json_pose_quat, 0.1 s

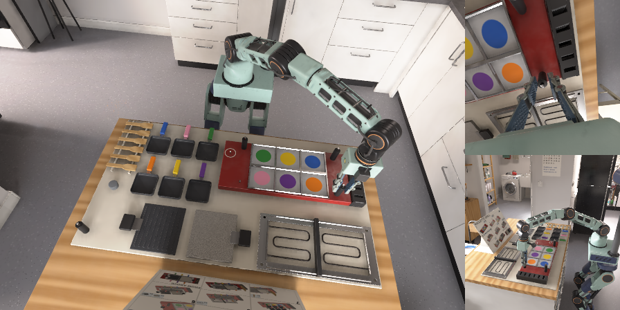R 551 421 91, 0 0 -100, 1 100 0, 29. Base. Camera 1036 79 892, -57 -5 -82, -13 99 4
{"arm": {"position": [0.551, 0.421, 0.091], "rotation": [0.002, -0.007, -1.000, 0.000], "gripper": 0.029}, "base": [0.000, 0.000, 0.000]}

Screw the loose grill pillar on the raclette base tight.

{"arm": {"position": [0.551, 0.421, 0.090], "rotation": [0.002, -0.008, -1.000, 0.000], "gripper": 0.013}}
